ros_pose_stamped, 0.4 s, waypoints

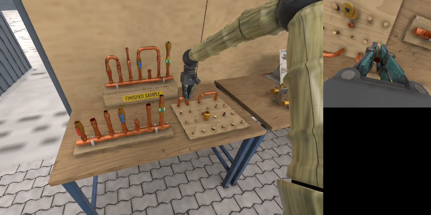R 849 -356 162, 0 0 -100, -3 100 0, 9. Base. Head -14 37. Camera 135 -22 650, 78 -19 -60, -24 -97 0
pose: {position: {x: 0.8491, y: -0.3563, z: 0.1625}, orientation: {x: -0.015, y: 1.000, z: -0.001, w: 0.002}}
gripper: {position: 0.0087}
base: {forward: 0.0000, left: 0.0000, turn_left: 0.000}
head: {pan: -0.243, tilt: 0.644}

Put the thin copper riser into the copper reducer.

pose: {position: {x: 0.8207, y: -0.2110, z: 0.2082}, orientation: {x: -0.015, y: 1.000, z: 0.001, w: 0.001}}
gripper: {position: 0.0003}
head: {pan: -0.242, tilt: 0.645}
